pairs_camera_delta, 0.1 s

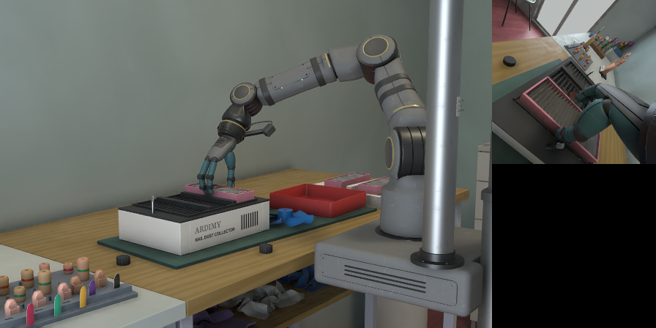R -58 52 1503, 1 99 15, -67 12 -74, 51, tips 13 9 104, 18 72 105, 4 73 105. Base. Camera 385, -1 -99 -15

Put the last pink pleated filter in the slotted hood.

position x=+0 y=-26 z=-3 rotation rx=+0.0 ry=+0.0 rz=+0.1 grip=-15 thumb thumb_x=+0 thumb_y=+17 thumb_z=-2 index index_x=+0 index_y=-12 index_z=-1 middle middle_x=+0 middle_y=-7 middle_z=-1 | base forward=+0 left=+0 turn_left=+0.0
